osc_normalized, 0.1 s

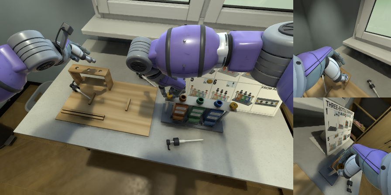R 466 -69 157, 0 0 -100, 12 -99 0, 17, tips 15 30 124, 24 62 126, 6 62 125, -10 43 56. L 563 246 243, 44 -44 -78, -71 -71 0, 34, tips 15 -22 125, 24 -71 125, 7 -71 125, -10 -40 66. Base. Head 3 54. Camera 148 4 573, 58 3 -81, 5 -100 0

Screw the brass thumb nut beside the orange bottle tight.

[0.001, 0.002, -0.002, 0.000, 0.000, 0.011, 0.94, -0.002, -0.031, 0.010, 0.004, 0.020, 0.003, 0.000, 0.014, 0.004, 0.000, 0.000, 0.000, 0.000, 0.000, 0.000, 0.000, 0.000, 0.000, 0.29, 0.000, 0.000, 0.000, 0.000, 0.000, 0.000, 0.000, 0.000, 0.000, 0.000, 0.000, 0.000, 0.000, 0.000, 0.000, 0.000, 0.000]
